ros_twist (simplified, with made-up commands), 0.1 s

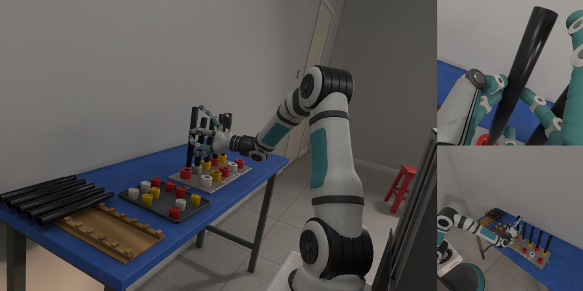R 637 -336 189, 99 17 -2, 12 -80 -58, 66, tips 0 -18 146, 97 -32 140, 12 17 148, -50 68 147, -17 -6 146. Base. Camera 46 652 475, 42 -87 -26, -87 -47 17

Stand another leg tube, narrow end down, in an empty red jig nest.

twist: {linear: {x: 0.005, y: 0.018, z: -0.038}, angular: {x: 0.06, y: -0.11, z: 0.00}}
gripper: {position: 0.051}
thumb: {thumb_x: 0.000, thumb_y: 0.000, thumb_z: 0.000}
index: {index_x: 0.000, index_y: 0.000, index_z: 0.000}
middle: {middle_x: 0.000, middle_y: 0.000, middle_z: 0.000}
ring: {ring_x: 0.000, ring_y: 0.000, ring_z: 0.000}
little: {little_x: 0.000, little_y: 0.000, little_z: 0.000}
cmd_vel: {linear: {x: 0.000, y: 0.000}, angular: {z: 0.00}}
